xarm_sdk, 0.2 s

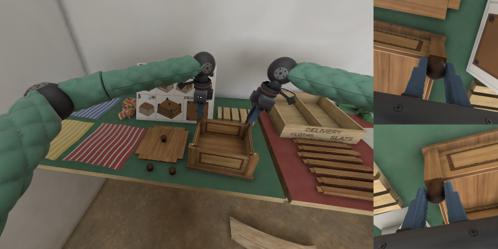R 649 -348 129, 9 24 -97, -94 33 0, 25. L 720 -149 127, 0 -1 -100, 94 -33 0, 25. Camera 148 -16 503, 79 -10 -60, -13 -99 0
right.set_servo_cartesian([648.9, -348.1, 129.2, -180.0, 15.0, -109.4])
right.set_gripper_position(190)
left.set_servo_cartesian([720.2, -149.4, 126.9, 179.8, 0.3, 70.7])
left.set_gripper_position(190)

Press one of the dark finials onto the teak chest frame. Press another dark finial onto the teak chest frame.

right.set_servo_cartesian([649.3, -348.0, 123.9, -180.1, 15.1, -109.3])
right.set_gripper_position(1)
left.set_servo_cartesian([720.3, -149.3, 123.1, 180.1, 0.1, 70.8])
left.set_gripper_position(2)
